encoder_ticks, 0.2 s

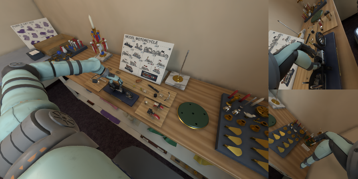R joints -18 90 56 114 124 -101 52, 377 -455 1149, 0 0 -100, 100 0 0, 81, tips 13 -10 103, 18 89 104, 3 90 105. L joints 24 92 -40 95 141 -50 -53, 425 425 863, 1 -1 -100, -57 82 -1, 27, tips 13 -19 105, 20 -60 106, 5 -59 105. Torso joints 243. Base. Head 33 44. Camera 125 45 1364, 51 39 -77, 54 -84 -7
1844,3076,2690,3343,3454,897,2639,81,13,-10,103,18,89,104,3,90,105,2322,3091,1593,3134,3649,1476,1441,27,13,-19,105,20,-60,106,5,-59,105,243,0,0,2048,2423,2549

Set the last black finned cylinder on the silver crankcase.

1844,3076,2690,3343,3454,897,2639,81,13,-10,103,18,89,104,3,90,105,2325,3112,1603,3146,3664,1466,1454,27,13,-20,105,20,-59,106,5,-59,105,243,0,0,2048,2422,2549
